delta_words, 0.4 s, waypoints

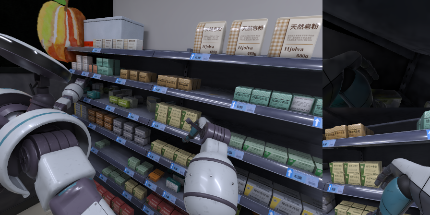R 176 322 750, -35 70 63, 53 -41 75, 74, tips 22 11 153, 30 105 155, 6 106 154. L -708 304 1788, 42 50 76, 69 37 -62, 60, tips 21 -18 153, 30 -98 155, 6 -98 154. Base. Camera 1501, 3 26 96, 100 -10 0

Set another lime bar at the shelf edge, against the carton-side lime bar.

R right 0 open 1t500500500i500500500 L right 1 down 28 away 5 tipnear 9 cw 1 tipright 2 open 1t500500500i500500500m500499500 B500500500
